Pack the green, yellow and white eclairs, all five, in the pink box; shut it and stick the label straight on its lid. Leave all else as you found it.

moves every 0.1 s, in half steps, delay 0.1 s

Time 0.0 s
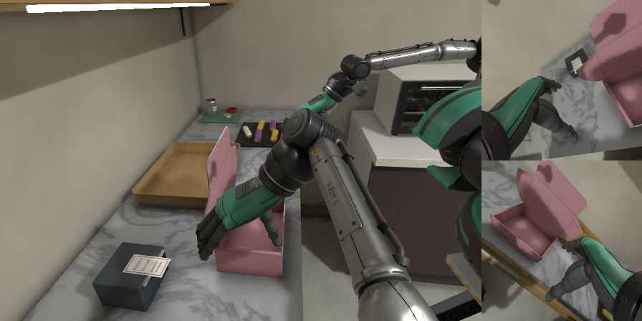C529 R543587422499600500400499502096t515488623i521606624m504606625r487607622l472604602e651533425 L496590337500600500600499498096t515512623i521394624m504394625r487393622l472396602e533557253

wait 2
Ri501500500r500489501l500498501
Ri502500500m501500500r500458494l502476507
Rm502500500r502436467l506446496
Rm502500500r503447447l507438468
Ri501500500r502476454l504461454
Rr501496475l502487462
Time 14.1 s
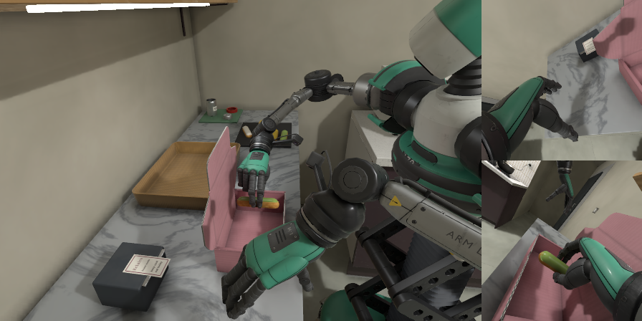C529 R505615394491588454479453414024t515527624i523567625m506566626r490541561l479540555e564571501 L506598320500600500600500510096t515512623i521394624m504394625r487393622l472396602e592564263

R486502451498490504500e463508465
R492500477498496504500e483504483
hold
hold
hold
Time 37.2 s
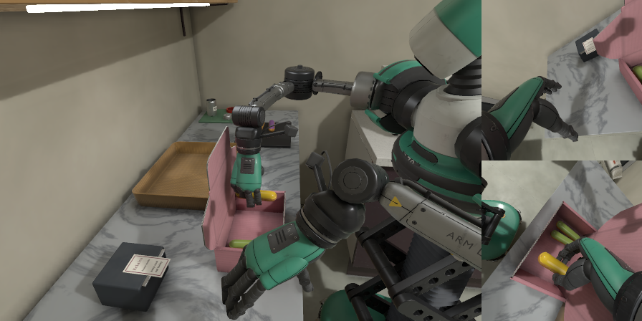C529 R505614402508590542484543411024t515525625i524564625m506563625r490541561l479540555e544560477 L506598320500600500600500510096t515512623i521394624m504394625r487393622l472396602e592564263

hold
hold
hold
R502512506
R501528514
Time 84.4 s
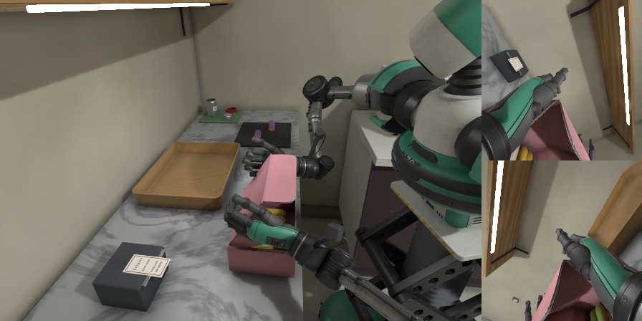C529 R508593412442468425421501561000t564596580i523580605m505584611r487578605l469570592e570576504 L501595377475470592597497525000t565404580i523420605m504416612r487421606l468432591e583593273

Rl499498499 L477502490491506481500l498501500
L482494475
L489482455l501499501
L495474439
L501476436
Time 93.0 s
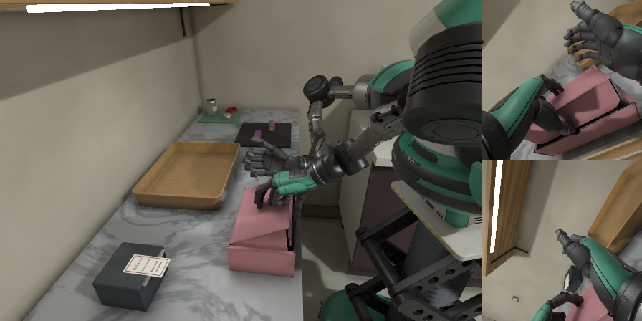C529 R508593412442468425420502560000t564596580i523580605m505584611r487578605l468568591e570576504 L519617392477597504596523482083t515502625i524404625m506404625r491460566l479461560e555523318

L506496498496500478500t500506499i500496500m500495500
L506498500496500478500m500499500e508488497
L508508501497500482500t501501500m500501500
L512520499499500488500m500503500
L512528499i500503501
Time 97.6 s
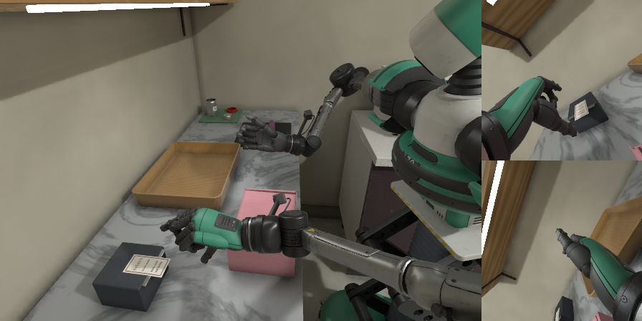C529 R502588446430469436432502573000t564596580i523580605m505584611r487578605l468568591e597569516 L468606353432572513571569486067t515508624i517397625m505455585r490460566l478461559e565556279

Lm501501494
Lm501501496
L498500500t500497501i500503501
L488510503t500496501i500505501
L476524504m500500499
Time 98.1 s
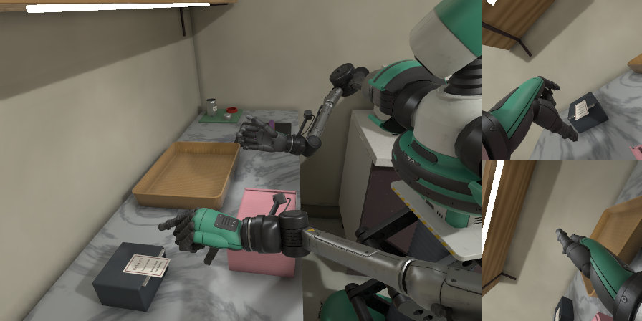C529 R502588446430469436432502573000t564596580i523580605m505584611r487578605l468568591e597569516 L467606353432572513571569486069t515511623i515397625m506457575r490460566l478461559e564557280

L461542507t500494501i500505500
L451554508t500494500i500505500e463528535
L449554508i500505500e463526539
L455546507t500496500i500505500
L465536505t500495500i500505500
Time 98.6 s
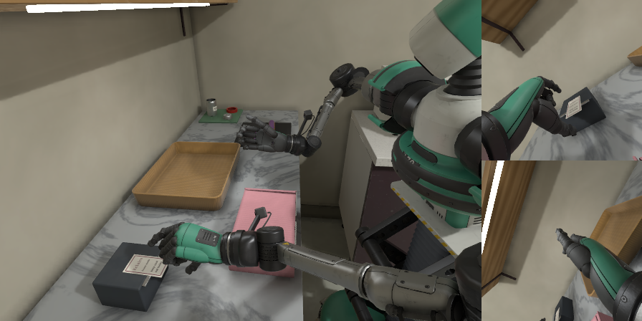C529 R502588446430469436432502573000t564596580i523580605m505584611r487578605l468568591e597569516 L456618355432572513571569486056t515502624i516406625m506457574r490460566l478461559e556564288

L473528506t500495500i500505500
L484516503t500495500i500505500
L494506500500498500500t500495500i500505500
Lt500495500i500505500
L502498500t500495500i500505500
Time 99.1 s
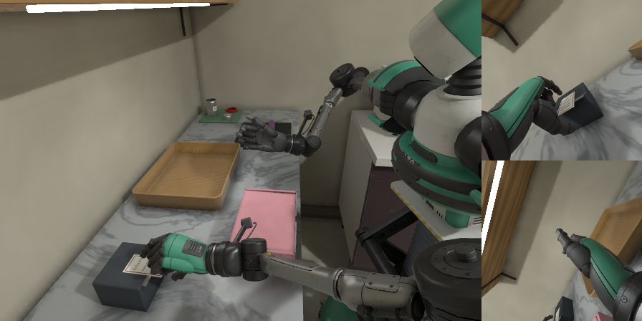C529 R502588446430469436432502573000t564596580i523580605m505584611r487578605l468568591e597569516 L451624356432572513571569487045t515495624i516414625m506457574r490460566l478461559e554567292

Lt500496500i500505500
Lt500496500i500505500
Lt500496500i500505500
Lt500496500i500505500
Lt500496500i500505500
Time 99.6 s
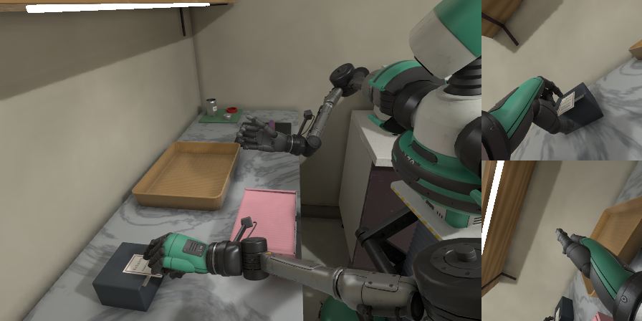C529 R502588446430469436432502573000t564596580i523580605m505584611r487578605l468568591e597569516 L451623356432572513571569487035t515489624i516422625m506457574r490460566l478461559e554567292

Lt500496500i499505500
Lt500496500i499505500
Lt500496500i500505500
Lt500496500i500505500
Lt500495500i500506500
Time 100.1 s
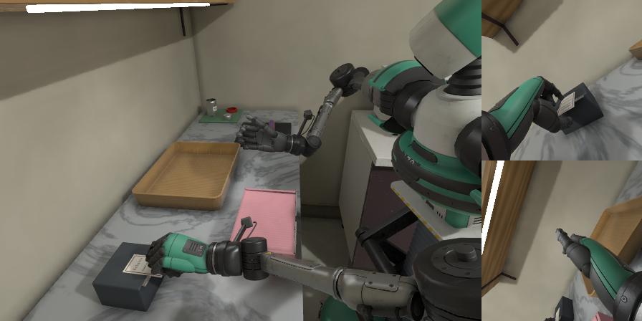C529 R502588446430469436432502573000t564596580i523580605m505584611r487578605l468568591e597569516 L451623356432572513571569487026t515483624i515429626m506457574r490460566l478461559e554567292

Lt500495500i500505500
Lt500495500i500506500
Lt500495500i500506500
Lt499495500i500506500
Lt500495500i501506500
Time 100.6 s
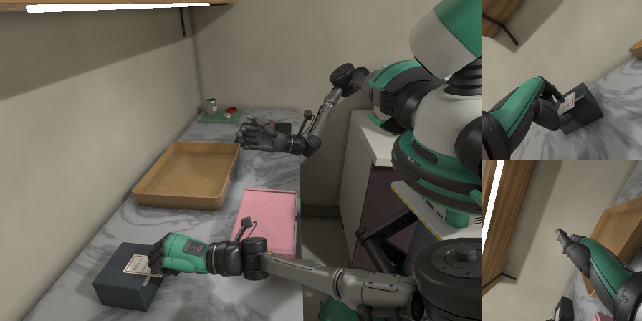C529 R502588446430469436432502573000t564596580i523580605m505584611r487578605l468568591e597569516 L451623356432572513571569487015t515476624i515437626m506457574r490460566l478461559e554567292

Lt500495500i501506500
Lt500495500i501506500
Lt500495500i501506500
Lt500495500i501506500
Lt500495500
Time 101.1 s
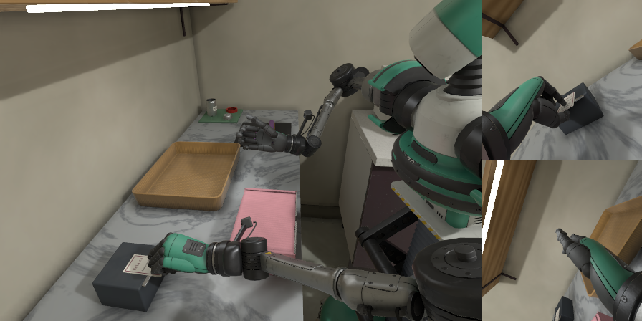C529 R502588446430469436432502573000t564596580i523580605m505584611r487578605l468568591e597569516 L451623356432572513571569487003t515469625i517446626m506457574r490460566l478461559e554567292

Lt500494500i500502500
Lt500494500
Lt500496499i500504499
Lt500494498i501510497m500500498r500500498l501500498
Lm500500497r500500497
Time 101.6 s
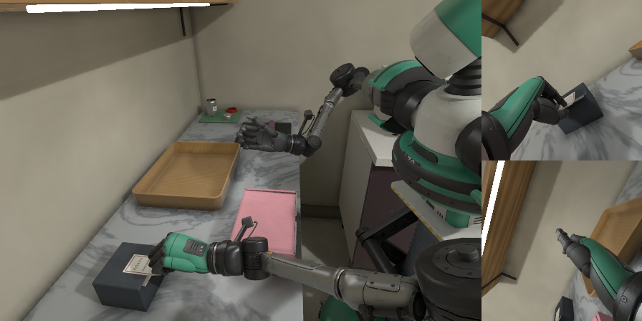C529 R502588446430469436432502573000t564596580i523580605m505584611r487578605l468568591e597569516 L451623356432572513571569487000t515465625i516447626m506457574r490460566l478461559e554567291

Lm500500497l501500497
Lm500500497r500500497
Lm500500497r500500497l500500498
Lm500500497l500500498
Lm500500497r500499498l500499498
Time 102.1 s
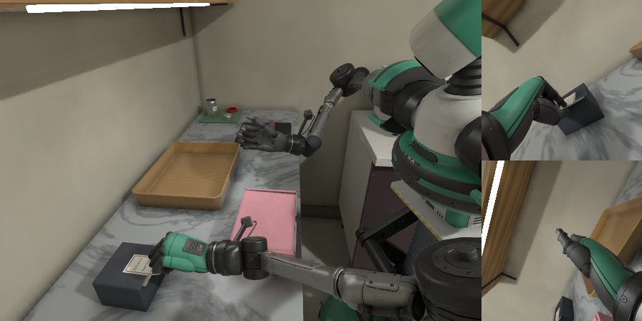C529 R502588446430469436432502573000t564596580i523580605m505584611r487578605l468568591e597569516 L451623356432572513571569487000t515464624i517449626m506457569r490460561l479461556e554567291

L500502500m500499498
L496490502r500499499l500499499
L492474501
L486458503e498472504
L484446503t501495499r500499499e498466504
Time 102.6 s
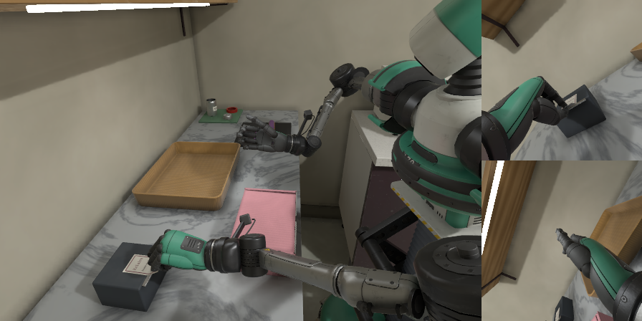C529 R502588446430469436432502573000t564596580i523580605m505584611r487578605l468568591e597569516 L450619356432572513571569487000t515464624i517452625m506456567r490459560l478459554e553564292

L484440503e500468502
L486444503e500468504
L486448503e500472504
L488460503e498480506
L492478501e500484504
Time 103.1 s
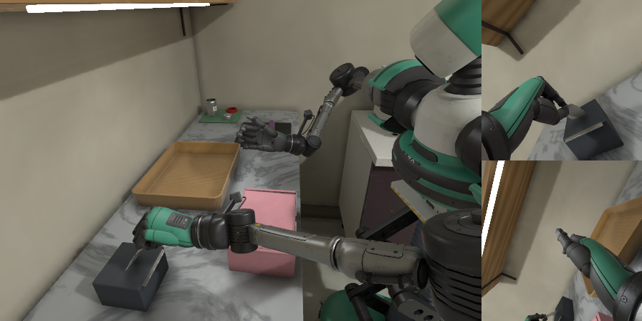C529 R502588446430469436432502573000t564596580i523580605m505584611r487578605l468568591e597569516 L445605357432572513571569487000t515464624i517452624m506456567r490458559l478459554e553556293

hold
hold
L502500500
L502498502
L513496511
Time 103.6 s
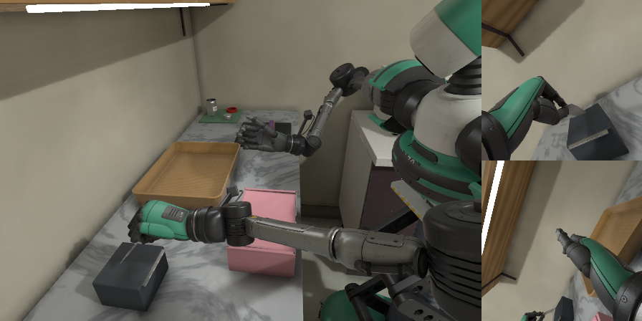C529 R502588446430469436432502573000t564596580i523580605m505584611r487578605l468568591e597569516 L444603357432572513571569487000t515464624i517452624m506456567r490458559l478459554e553555293

L532496526500502502500
L557492546
L579490566e502480502
L595488573498502502500e500478506
L603488574e497486508
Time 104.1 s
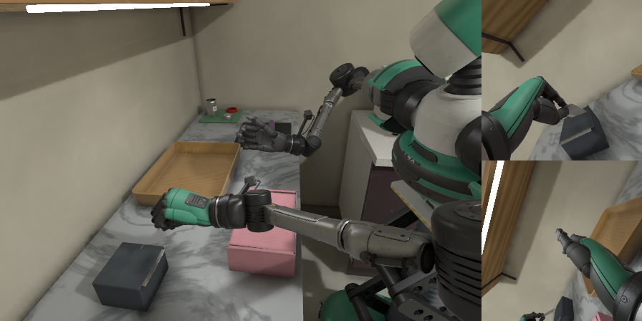C529 R502588446430469436432502573000t564596580i523580605m505584611r487578605l468568591e597569516 L459601369431571514570570486000t515464624i517452624m506456567r490458559l478459554e554552293

L607490570e495490510
L609490566e491490517
L614496561e486492525
L616500555500498498500e482498533
L615500549e479502537
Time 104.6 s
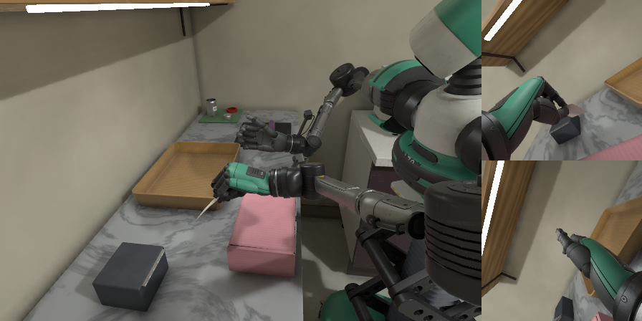C529 R502588446430469436432502573000t564596580i523580605m505584611r487578605l468568591e597569516 L489599386431571513569570485000t515464624i517452624m506456567r490458559l478459554e551550298

L609502542500498498500i500503499e477506542
L586504531500498498500e479506537
L559504518500498498500e486504531
L531502510
hold
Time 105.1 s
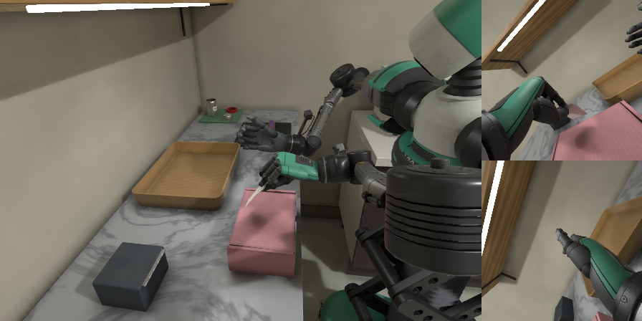C529 R502588446430469436432502573000t564596580i523580605m505584611r487578605l468568591e597569516 L512599394431572513571570487000t515464624i517452625m506456567r490458559l478459554e547551307

hold
hold
L502514496506494498500
L505530492510490497500
L505544490509488491500
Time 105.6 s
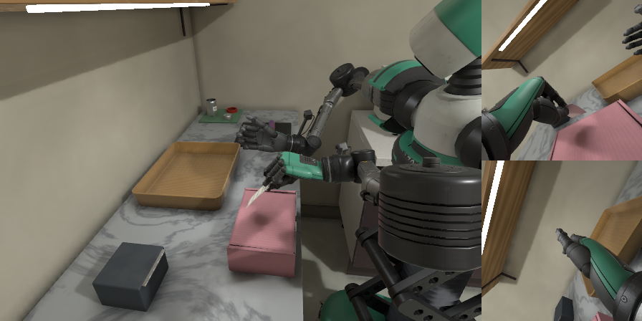C529 R502588446430469436432502573000t564596580i523580605m505584611r487578605l468568591e597569516 L513602394432572513572569491000t515464624i517452625m506456567r490458559l478459554e546555307

L505548490507488484500e495530510
L504540494502492478500t502494498
L504526498496496472500
L502518500495500465500
L500512500495500464500
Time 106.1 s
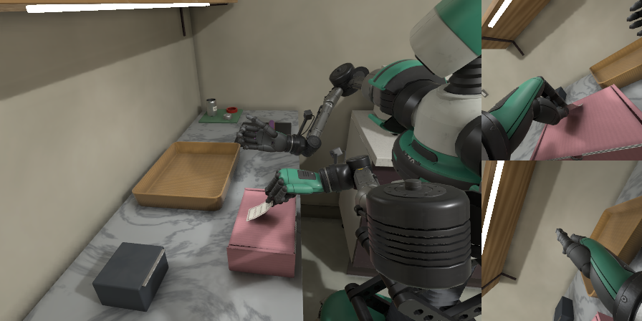C529 R502588446430469436432502573000t564596580i523580605m505584611r487578605l468568591e597569516 L514612392447584509584554498000t515463624i517452625m506456567r490458559l478459554e546559307

L500510500493500463500e505488490
L500510500493502463500e505486492
L498510500495502464500e504492494
L498512500495500464500e500498498
L496512500493500463500e498500504
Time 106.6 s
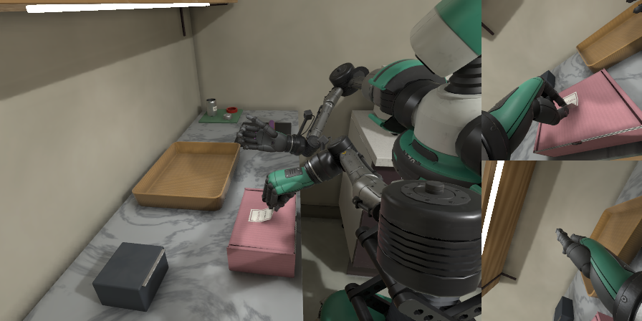C529 R502588446430469436432502573000t564596580i523580605m505584611r487578605l468568591e597569516 L515616392479598504597522495000t515463624i517452625m506456567r490458559l478459554e547557305

L496512502493500465500e496504506
L498508502496500472500e497500508
L500508500498500480500
L500504500499500490500
hold
